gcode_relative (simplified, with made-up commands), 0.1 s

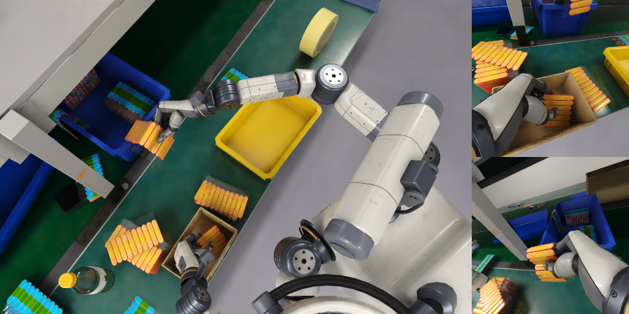R 514 261 1004, -20 79 -58, 97 25 0, 0, tips 15 40 124, 21 51 126, 4 54 125, -12 43 120, -27 49 109. L 236 320 856, 6 -62 -79, -92 -33 19, 13, tips 15 -32 125, 21 -61 125, 4 -61 125, -12 -61 121, -27 -63 109. Camera 101 311 1796, 28 -21 -94, -61 -79 -1

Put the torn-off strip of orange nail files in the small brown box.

T2 G91 G1 X-0.1 Y1.4 Z3.0 A0.0 B0.0 C0.0 S13.0
